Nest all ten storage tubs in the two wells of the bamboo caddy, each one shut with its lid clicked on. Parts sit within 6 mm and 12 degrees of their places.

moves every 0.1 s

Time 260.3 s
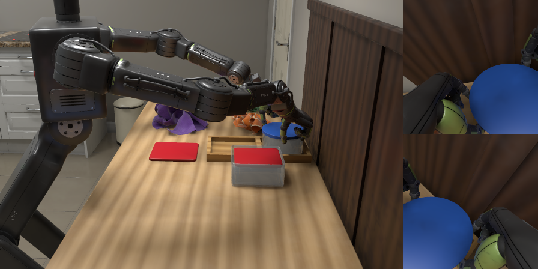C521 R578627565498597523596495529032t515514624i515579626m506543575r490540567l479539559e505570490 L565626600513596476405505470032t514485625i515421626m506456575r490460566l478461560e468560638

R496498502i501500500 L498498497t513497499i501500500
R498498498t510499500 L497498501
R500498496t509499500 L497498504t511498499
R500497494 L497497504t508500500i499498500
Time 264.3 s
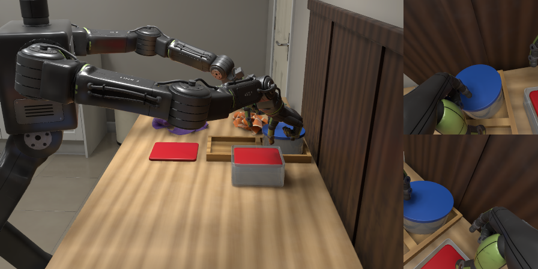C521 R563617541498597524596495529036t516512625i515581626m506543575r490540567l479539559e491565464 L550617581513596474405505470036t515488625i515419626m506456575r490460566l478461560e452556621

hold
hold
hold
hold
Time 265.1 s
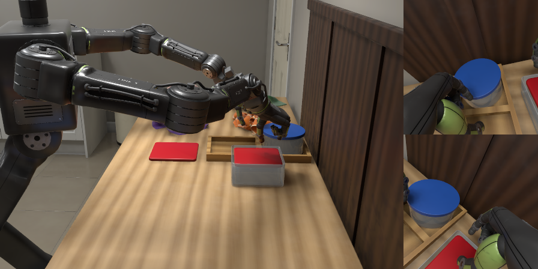C521 R552617544499597524597495524027t516517624i516575625m506543573r490540565l478539559e491566460 L540617585512596474404505474027t515483624i516425625m506456573r490460565l479461559e447555627

R443499512500507501500t499497500i499505500m500500501r500500501l500500501e498504492 L452499517500507501500m500500501r500500501l500500501
R438498513501507501500e499504498 L448499517500507501500r500500501
R437498512501507501500e499506503 L447499517500508501500
R436499512500508501500e499509511 L447500516500508502500t500500501
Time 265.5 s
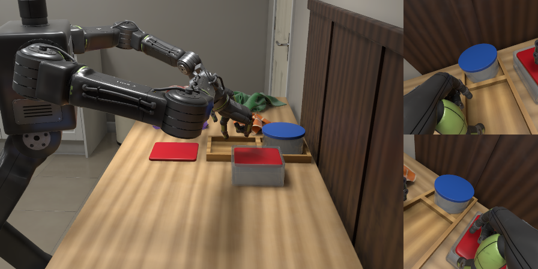C521 R525617550501597525599496513031t515515624i515579625m506543574r490540566l478539560e490568457 L518617593508596474401505485032t515486624i515421626m506456574r490460566l479461560e429554642

R437499513500508501500e500509519 L448500516500508502500
R437499513500507502500e500509524 L448500516500508501500
R436500513500507502500e498512531 L448499516500508501500
R436500513500507501500e496514537 L449499515500508501500
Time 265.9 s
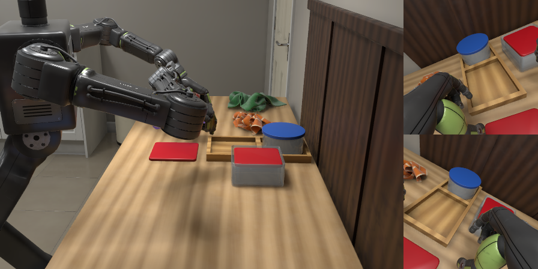C521 R498617556503597526600497502032t515515624i515580625m506543574r490540566l478539560e490572467 L496617601504596473400503497032t515486625i515421626m506456574r490460566l479461560e409552652

R437505513500507502500e492518541 L450505515500507501500
R443513512500507502500e488522541 L454513513500507502500
R461529508500505501500e486524527 L469529509500505501500
R480542504500502501500e487524510 L485542504500502501500
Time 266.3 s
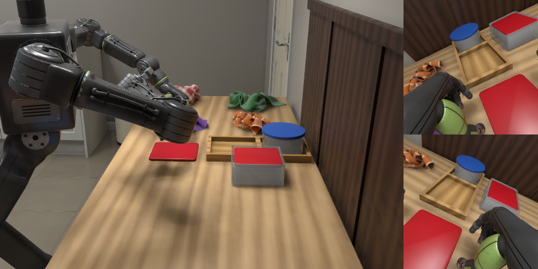C521 R478627561504597525600498494032t515515624i515580625m506543574r490540566l478539560e485582482 L479627606501596473400503505032t515486625i515421626m506456574r490460566l479461560e392553655

R494539501e491518501 L495539500
R499528499e494512499 L499528499
R499514499 L499514499
hold
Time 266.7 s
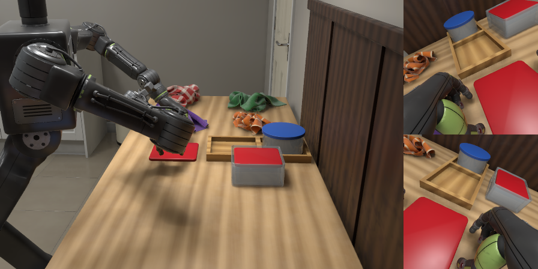C521 R477638562503597525600498494032t515515624i515580625m506543574r490540566l478539560e482587482 L479637606500596473400502505032t515486625i515421626m506456574r490460566l479461560e395556654

hold
hold
hold
hold
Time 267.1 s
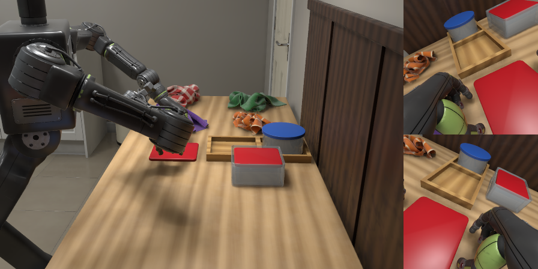C521 R477638562503597525600499494032t515515624i515580625m506543574r490540566l478539560e482588482 L478637607500596473400502505032t515486625i515421626m506456574r490460566l479461560e394556654

R501499498 L501499498
R502499498 L502498498
hold
hold
hold
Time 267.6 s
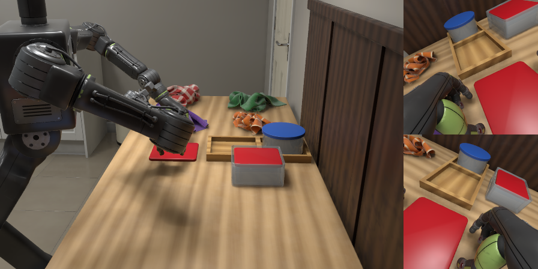C521 R478638561503597525600499494032t515515624i515580625m506543574r490540566l478539560e482587482 L479637606500596473400502505032t515486625i515421626m506456574r490460566l479461560e395556654

R499507499 L498505499501501500500
R498514500499500500500 L498511498
R498514501 L499512497
R499510502 L499509497
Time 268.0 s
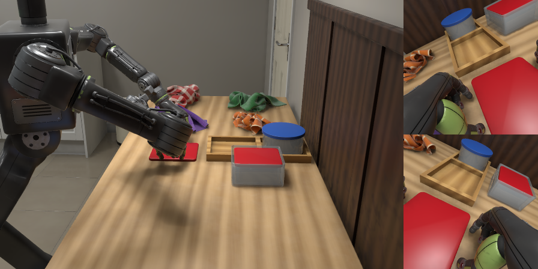C521 R477642562503597524600499494032t515515624i515580625m506543574r490540566l478539560e481590483 L479641606500596474400501506032t515486625i515421626m506456574r490460566l479461560e397558654

R500506502 L499505497
R500502501 L499502496
R499501501 L500500496
R499501501 L499500496
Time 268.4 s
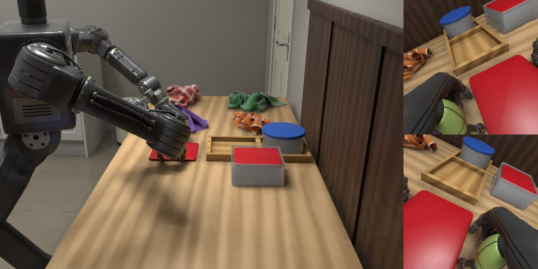C521 R478644563503597524600498494032t515515624i515580625m506543574r490540566l478539560e480591483 L479643605500597474400502506032t515486625i515421626m506456574r490460566l479461560e397559654

R499501501 L499502497
R500502501t501499500 L499503497
R500502502t502499500 L499503497
R499502503 L498503495t502500500
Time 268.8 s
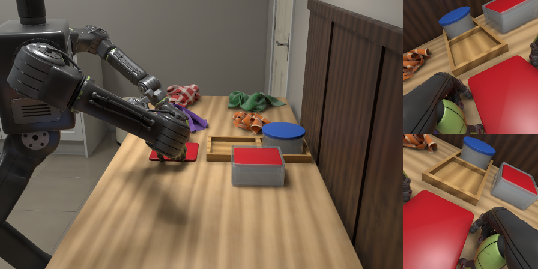C521 R478644563503597524600499494032t513514624i515580625m506543574r490540566l478539560e480591484 L479643604500597474400501506032t513486625i515421625m506456574r490460566l479461560e398560654

R499502506 L498503493i500499500
R499502507t504499501i501499501e499499509 L498503491500501500500
R499502506t505499501 Lt505500500
Rt507499501 Lt506500500i502500500
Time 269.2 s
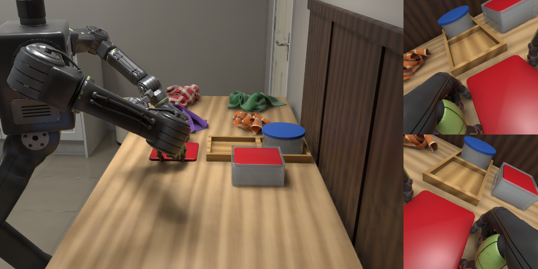C521 R478644564503597523600499493032t511515624i513580625m506543574r490540566l478539560e480590485 L479643604500597476400501506032t511486624i513420625m506456574r490460566l479461560e398560654

Rt508499501i503499501 Lt507500500i503500500
hold
R499502505502499499500t509499501i504499500 L499502492498501500500t508500500
R499501504506499499500t510499501 L499501493493501500500t509500501i504501501
R499499503511499499500t511499501 L499499493489501500500
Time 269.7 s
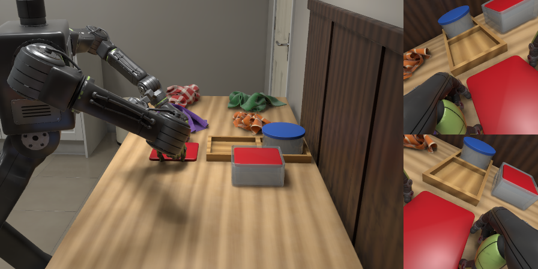C521 R478644564503597526600499493032t512514624i513580625m506543574r490540566l478539560e480590484 L479643604499596472400501505033t512486623i513420625m506456574r490460566l479461560e398560654

R499495503513499499500t511499501i504498500 L498495493488501500500t510500501
R499491503513499498500 L499492493488501500500i504501501
R498486504511499498500t512500500i505499500 L499487493489501500500t511501500i505502500
R498482504510499499500e503497493 L499485492490501500500
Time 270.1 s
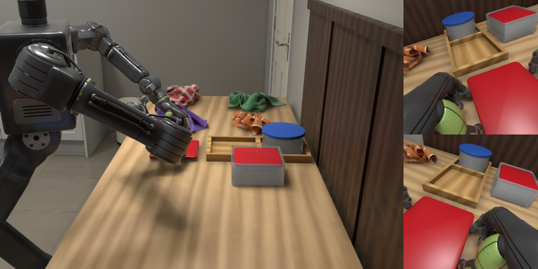C521 R478643564504592538600499493033t512513625i514579625m506543574r490540566l478539560e480592477 L479641605499591460400501505032t512485624i514420626m506456574r490460566l479461560e397556654

R498479504513499499500t512501500i505499501e503496490 L499482492489501500500t512501500
R499476504515499499500e502497487 L499479492487501501500t512500501
R499474504511499499500t513501500e503496492 L499476490490502500500t512500501
R501472504e505492499 L500474487495502500500t512500501i504502501
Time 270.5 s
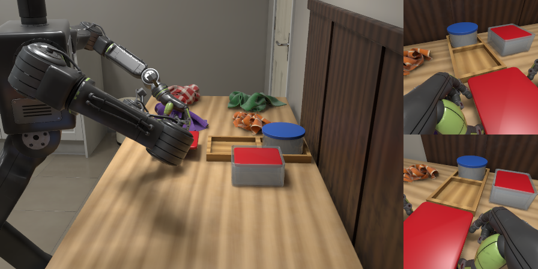C521 R478633563505585552600498493032t513514624i515580626m506543574r490540566l478539560e482590471 L479631605499584446400502505033t514486624i515421625m506456574r490460566l479461560e392556655

R509471499t514500500e509486494 L509473480t512499500
R519472492e510481484 L519474474
R528480486i503498500e508482474 L527483468t513499500i504501501e531500496
R533490484t514501499e505485468 L532492465e539502494
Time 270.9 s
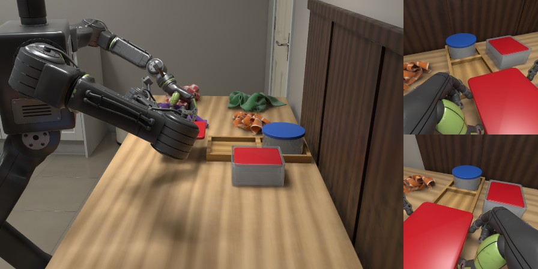C521 R486624557505585552600498493033t514514624i516580626m506543574r490540566l478539560e485583463 L487621600498584446400502505033t514486624i515421626m506456574r490460566l479461560e398553654

R535496483i503498500e502487467 L534498463t513499500e545501490
R534496483502498499500t515502499e500487470 L534498463e545499487
R534496483t515502500e498487472 L533499464t513499500e545500485
R534497483e497488474 L533499464i504502500e544500482
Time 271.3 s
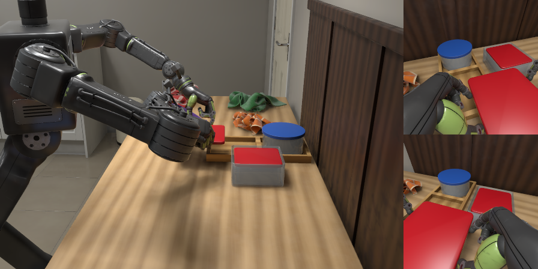C521 R500624548505585552600499493033t514513624i515580625m506543574r490540566l478539560e485577448 L501621590498584446400501505032t514486624i515421626m506456574r490460566l479461560e416553649

R535496483e496489476 L534499463
R534496483e496489480 L534499463t514499500
R534496483i502498501e496489482 L534499463i504502500
R534497484t515503501e496491485 L534499463
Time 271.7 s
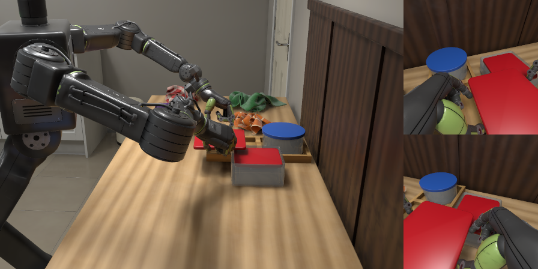C521 R517624535505585553600499493033t514513624i515579625m506543574r490540566l478539560e483571436 L518621578498584446400501505032t515486624i516420626m506456574r490460566l479461560e432554640

R534497484t515504500e497491488 L534499463t513499500
R534496484t516504500 L534499463i503502500
R533496485i502499500 L533499463
R532496486502499499500t516504500 L533498463
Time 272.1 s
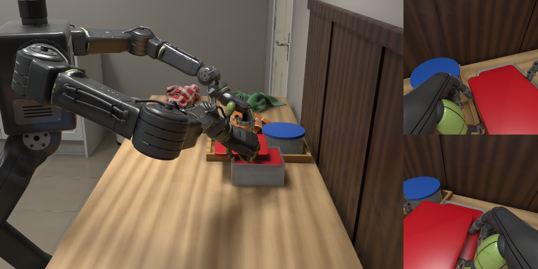C521 R533624524505585553600499493033t514513625i515579626m506543574r490540566l478539560e480567430 L534621567498584445400501506033t515486624i516420625m506456574r490460566l479461560e445558628

R527496489 L528499466i502502500
R521496494502499500500t516504500i502499500 L520499471i502502500
R511496501t516504499 L510499479
hold
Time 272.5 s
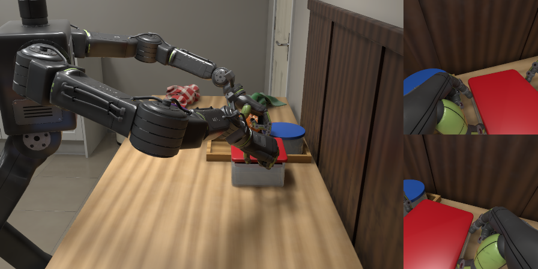C521 R543624516504585553600499494033t514514625i515579626m506543574r490540566l478539560e480565428 L544621559498584445400501506033t515486624i516421625m506456574r490460566l479461560e453562618

hold
Rt516504499 L496500489i501502501
Ri502499499 Lt512498500
R497495511t517504499 L497500488498500500500
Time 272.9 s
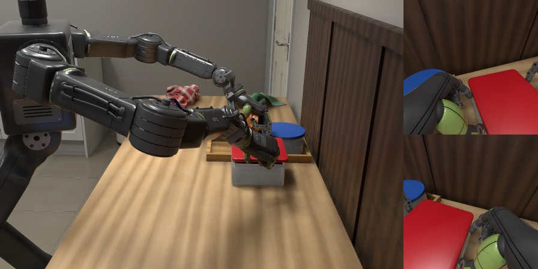C521 R543624516504585553600499494033t515514624i515580625m506543574r490540566l478539560e480565428 L544621559498584445400501506033t515486624i515421626m506456574r490460566l479461560e453562618

R497493512498500501500 L497503490495500501500
R497491513494500502500i502498500 L497506491491501503500
R497491514494500503500 L497507492490501504500
R497493513496500502500i501497501e510492516 L497506490492501503500i502502499
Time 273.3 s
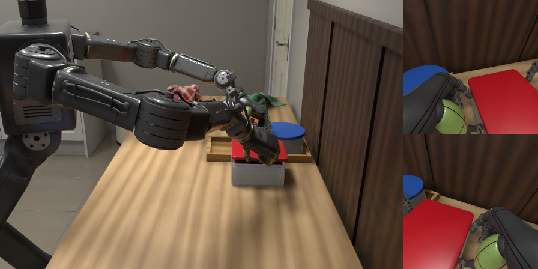C521 R543623517501589546600502493033t515514624i516580625m506543574r490540566l478539560e482562431 L544623560495579439400498506032t515486625i515421626m506456574r490460566l479461560e452567617

R497498512498500501500t516505500e507496512 L497505489495501501500t513499499
R496501511e504500508 L496505488
R496501509 L496502486i501503500
R496499509 L496500486
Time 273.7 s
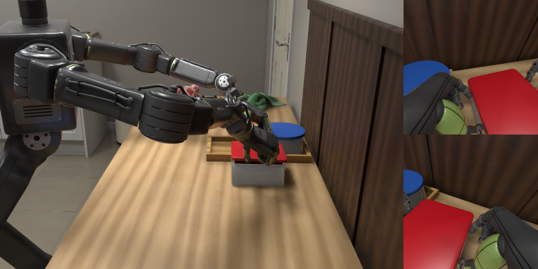C521 R543624517500590543600503493032t515514625i515579626m506543574r490540566l478539560e483560433 L544626560494577437400498506033t515486624i515420625m506456574r490460566l479461560e452570616

R495498508t516505499 L495499486
R494498508503500499500 L494499485t513498500
R494499508504500498500t515505499 L494499486499500499500t513497500
R494500508505500497500 L494499486500500498500t513497501
